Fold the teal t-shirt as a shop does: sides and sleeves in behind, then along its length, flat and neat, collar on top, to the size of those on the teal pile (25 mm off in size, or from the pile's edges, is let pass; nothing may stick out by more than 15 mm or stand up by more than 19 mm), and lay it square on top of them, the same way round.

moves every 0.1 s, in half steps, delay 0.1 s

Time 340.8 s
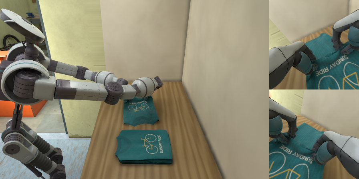C529 R517736636481598502485495599006t522548651i529574654m506576654e459663531 L483735633518598506504506400003t523451651i530428654m507428654e376685661

Rt499487502i501506501m500504501
Rt499489502i501506501m500504501
Rt500495501i500502500m500502500
Rt501500500
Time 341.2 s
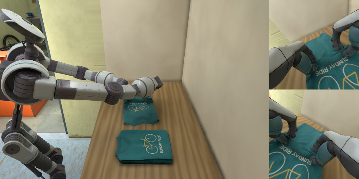C529 R517736636481598502485495599024t521535654i530580655m506580655e459663531 L483735633518598506504506400003t523451651i530428654m507428654e376685661

Rt501500500i500501500m500501500
Rt500499500i500503500m500502500
hold
hold
R500502500t500499500m500501500
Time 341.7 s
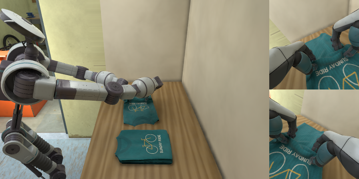C529 R517736636481598502485495599028t521534654i530583654m506582655e459663531 L483735633518598506504506400003t523451651i530428654m507428654e376685661

R500504500t500497500i500503500m500503500
Rt500498500i500501500m500502500
R500504500t500495500i500504500m500504500
R500506500t500499500i500501500m500501500
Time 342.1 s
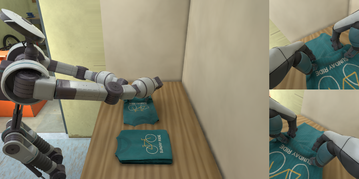C529 R517737636481598502485495599033t521532654i530585655m505585655e459663531 L483735633518598506504506400003t523451651i530428654m507428654e376685661

R500506500t500496500i500504500m500504500
R500506500t500499500i500501500m500501500
R499506502t500496500i500504500m500504500
R499508502t500495500i500504500m500505500
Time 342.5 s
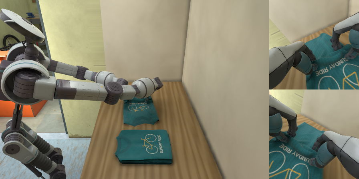C529 R517738636481598502485495599038t521529654i530588655m505588655e459664532 L483735633518598506504506400003t523451651i530428654m507428654e376685661

hold
hold
hold
hold
R500506500
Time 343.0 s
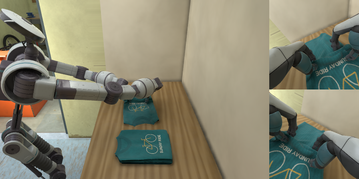C529 R517739637481598502485495599047t521524654i530591655m505592655e458664532 L483735633518598506504506400003t523451651i530428654m507428654e376685661

R498514504
R497518505
R500518504 L500500500
R500516504
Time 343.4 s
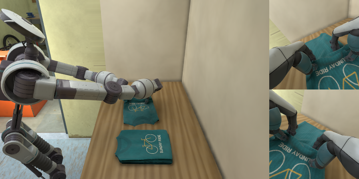C529 R516742637481598502485495599047t521524654i530591655m505592655e456665536 L483736633518598506504506400003t523451651i530428654m507428654e376686661

R500514504
R501510503
R501508503501500498500t500503500i500499500m500498500
Rt500505499m500499500
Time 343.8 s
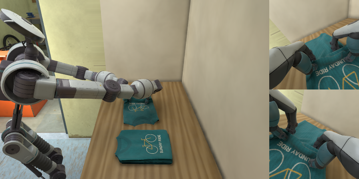C529 R516744638481598503485494599047t522524654i530591655m505592654e455664540 L483735633518598506504506400003t523451651i530428654m507428654e376685661

R500508500t500511498i499496499m500498499
R500508500502500501500t501520496i499490498m500495498
Rt502527494i499484497m501492498
R500506500502500501500t502526492i500484496m501491498
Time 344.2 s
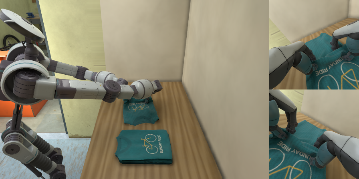C529 R516744638481598503485494599023t523541651i529582653m506587653e455665539 L483736633518598506504506400003t523451651i530428654m507428654e376686661

R500502500502500501500t501519494i500487497m500491499
R500502500502500501500t501513496i500489497m500492499
R501502498504500500500t501512496m500493499
Rt501514495i500488497m500493499
